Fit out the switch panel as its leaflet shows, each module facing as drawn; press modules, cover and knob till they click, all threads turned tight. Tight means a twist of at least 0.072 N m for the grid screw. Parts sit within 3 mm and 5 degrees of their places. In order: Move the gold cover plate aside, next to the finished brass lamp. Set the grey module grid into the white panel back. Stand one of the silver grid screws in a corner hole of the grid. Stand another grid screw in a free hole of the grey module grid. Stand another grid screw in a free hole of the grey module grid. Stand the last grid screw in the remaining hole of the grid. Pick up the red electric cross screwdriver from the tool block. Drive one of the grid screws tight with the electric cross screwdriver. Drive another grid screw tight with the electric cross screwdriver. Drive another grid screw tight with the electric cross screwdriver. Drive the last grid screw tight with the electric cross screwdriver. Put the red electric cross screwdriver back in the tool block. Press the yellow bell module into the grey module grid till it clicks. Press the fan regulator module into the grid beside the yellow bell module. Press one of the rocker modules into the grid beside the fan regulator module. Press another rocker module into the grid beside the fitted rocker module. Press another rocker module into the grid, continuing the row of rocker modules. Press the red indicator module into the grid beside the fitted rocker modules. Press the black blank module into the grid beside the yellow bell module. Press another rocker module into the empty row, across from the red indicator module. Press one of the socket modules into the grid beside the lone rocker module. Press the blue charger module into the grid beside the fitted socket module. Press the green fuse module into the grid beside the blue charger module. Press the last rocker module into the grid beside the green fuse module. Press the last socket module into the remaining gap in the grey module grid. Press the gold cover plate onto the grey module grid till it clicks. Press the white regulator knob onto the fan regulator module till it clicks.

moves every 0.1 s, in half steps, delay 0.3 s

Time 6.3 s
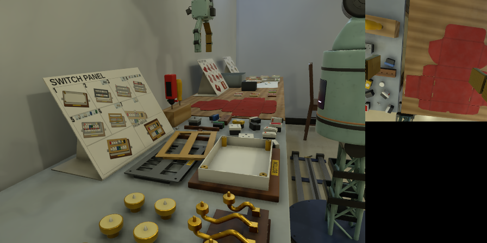C515 R529499576500600500537500593176e593323538

hold
R501502495
R501506486
R502514464500496500500
R501522439500492500500
R502532413500482500500
R504540393500468500500
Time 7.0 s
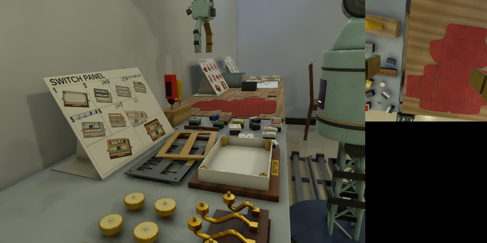C515 R529501573500600500537500593176e593323537

R504544381500458500500
R504544377497452499500
R504544377496448500500
R503546380496448500500
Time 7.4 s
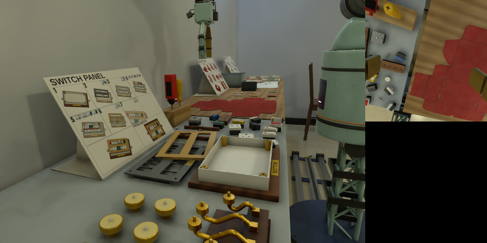C515 R530507554500600501520499598176e589323530

R498546378496448500500
R489546379496448500500
R483546380495448499500
R477548381495450499500
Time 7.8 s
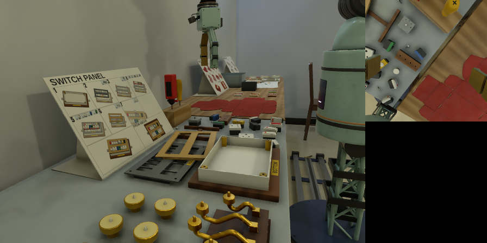C515 R531517528500600502483498598176e581325517

R469548381496450500500
R463546382496448500500
R460546384494448501500
R456546386494448501500
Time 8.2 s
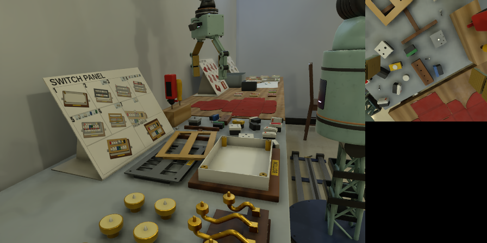C515 R525528500501600502443499582176e567334497

R454546386494448501500
R453546384496448500500
R450548388494452501500
R450546388494456501500
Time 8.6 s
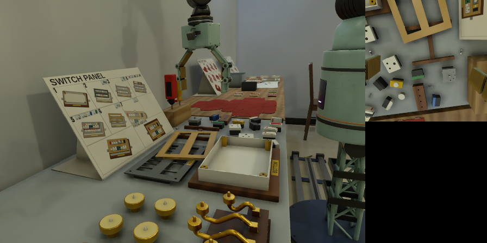C515 R518537479501600502419500558176e559341484

R460552408495468503500
R470564434495482503500
R482560466495492503500
R490542487495496503500
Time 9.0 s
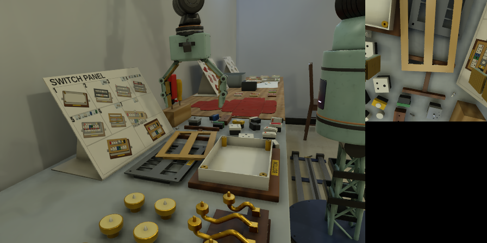C515 R508547455502600502404502527176e551352466

R498524497
R498514501
R501510502
R501502502
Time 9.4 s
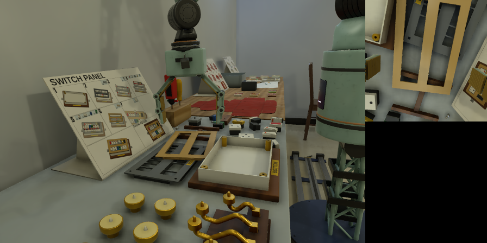C515 R505558448501600500402501521176e544363459

hold
hold
R500502500500500500496
R502514503
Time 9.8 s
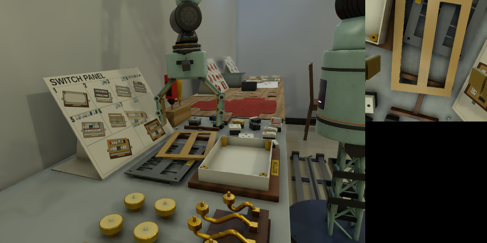C515 R505559449501600500402501521176e543363459

R505530509500500500494
R504546507
R502554503
R500546500
R500528500
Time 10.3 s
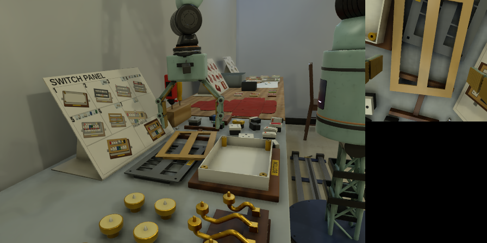C515 R506562449501600500402501521170e541366459

hold
R500502500
hold
R500500500500500500480
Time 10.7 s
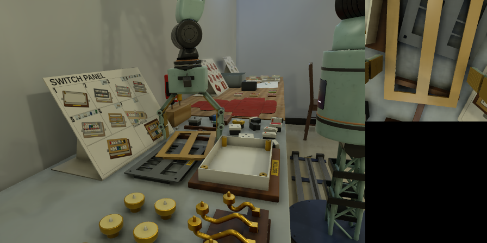C515 R506571450501600500402501521170e537373458

hold
hold
hold
hold
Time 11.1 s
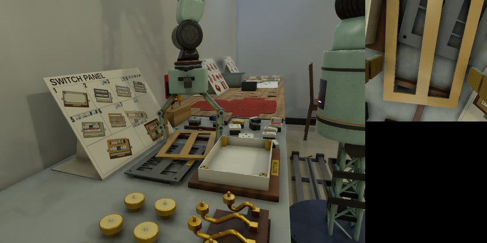C515 R506572450501600500402501521170e536373458

hold
hold
hold
R500490500
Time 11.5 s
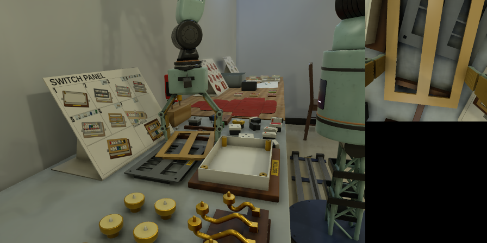C515 R506572450501600500402501521159e536373458

R497478499
R489452490
R482434473500504500500
R476440435501522497500
R469462400502540499500
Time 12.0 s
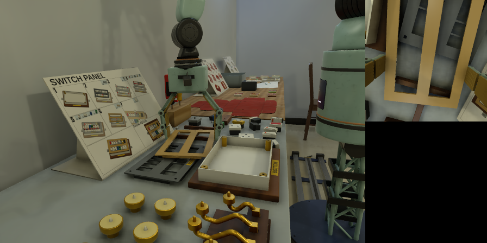C515 R506569450501600500402501521159e538372458

R471484385502554499500
R479492389499562503500
R481498393498566504500
R479500389497566502500
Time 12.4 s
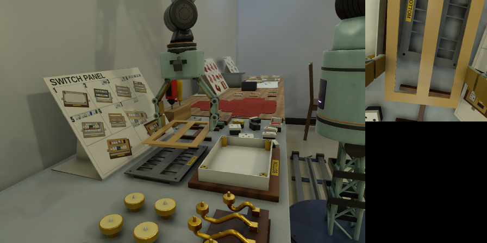C515 R500558434502600501409501541159e545366447

R477500386497566502500
R475498382497566502500
R472498382497568502500
R467500380497568502500
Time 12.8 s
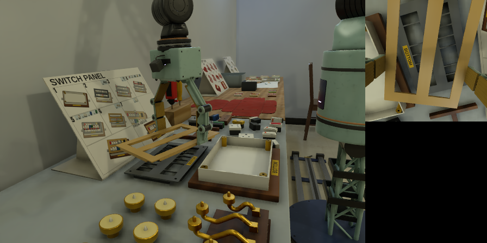C515 R496557414501600502435500576159e547369437

R463500378497568502500
R460500377496568505500
R457500379496566505500
R445502384496560505500
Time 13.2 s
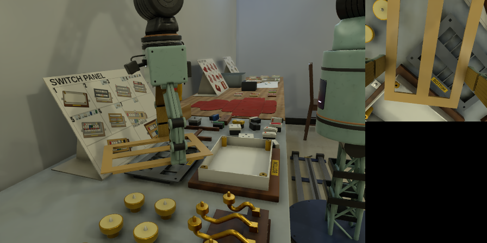C515 R490556389502600502481499598159e549377423

R434508392496550505500
R421518428495528503500
R417524465495510503500
R433524493
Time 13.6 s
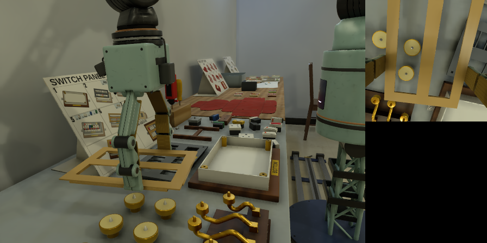C515 R481556363502600502530498595159e549389410

R458516504
R480506505
hold
hold
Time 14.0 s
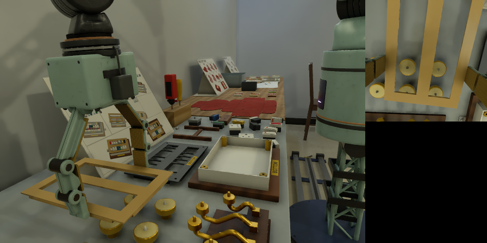C515 R465560353503600501543498590159e542408407

hold
R487502505501500502500
R471502510
R451504515
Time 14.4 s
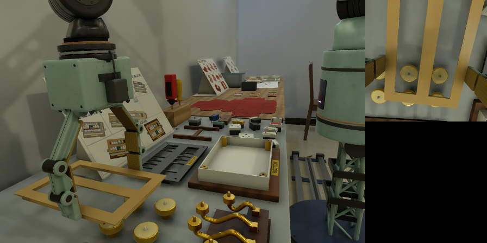C515 R463561354501600500542500591159e542407407

R438506520
R432506522
R432508522
R437516516
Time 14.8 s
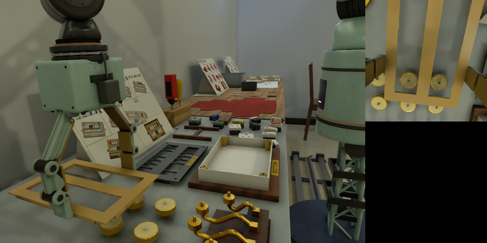C515 R458561355500600501542499591159e540411408

R447530508
R467548499
R486556492
R497548490
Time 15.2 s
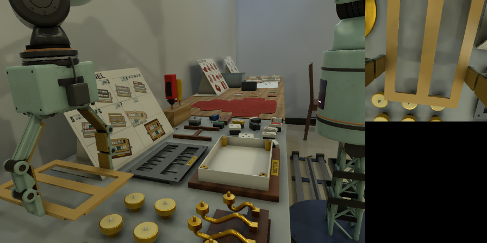C515 R442564360502600501542499591159e532429413

R499530494
R499514498
R500508500
hold
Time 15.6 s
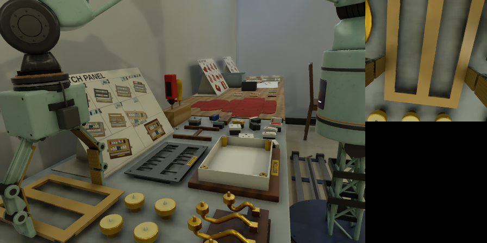C515 R439574359500600501542499591159e531439412

hold
hold
hold
R500500500
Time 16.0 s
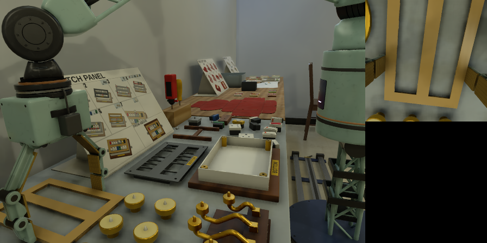C515 R439575359500600500542500591159e531439412

hold
R500500500
hold
hold
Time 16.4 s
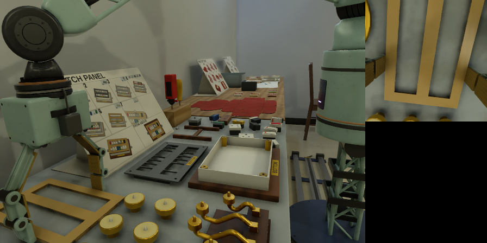C515 R439575359500600500542500591159e531438412

R500500500500500500510
R500500500500500500509
hold
hold
hold
